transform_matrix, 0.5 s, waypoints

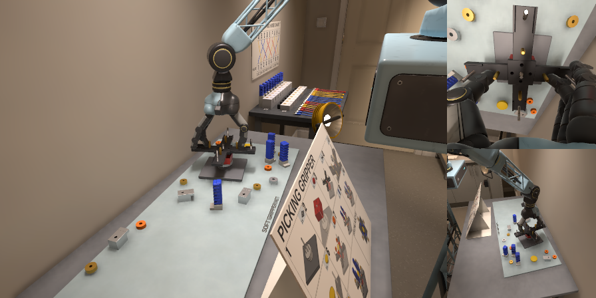R 601 -244 121, 1 2 -100, 95 31 1, 98, tips 0 -62 176, 30 95 176, 0 59 178, -30 102 174. Camera 173 515 505, 44 -79 -43, -88 -47 -4
matrix: -0.308 0.951 0.007 0.601 0.951 0.308 0.018 -0.244 0.015 0.012 -1.000 0.121; gripper: 0.098; thumb: 0.000 -0.062 0.176; index: 0.030 0.095 0.176; middle: 0.000 0.059 0.178; ring: -0.030 0.102 0.174

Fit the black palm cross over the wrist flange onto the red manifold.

matrix: -0.308 0.951 0.008 0.600 0.951 0.308 0.018 -0.244 0.014 0.013 -1.000 0.107; gripper: 0.083; thumb: 0.000 -0.049 0.176; index: 0.030 0.096 0.176; middle: 0.000 0.040 0.177; ring: -0.030 0.108 0.170
